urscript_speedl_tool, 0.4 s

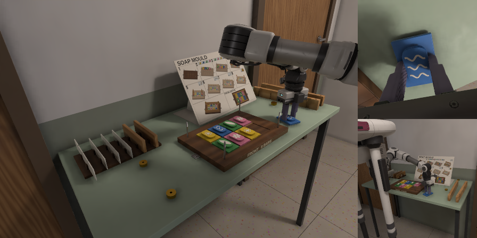R 436 421 829, 0 100 1, 95 0 30, 33. Base. Camera 445, -3 44 90, 100 7 0

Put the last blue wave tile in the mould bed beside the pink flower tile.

speedl(in_tool([-0.011, -0.057, -0.194, -0.01, -0.01, -0.06]), a=5)
rq_move(209)
set_base([0.000, 0.000, 0.000])
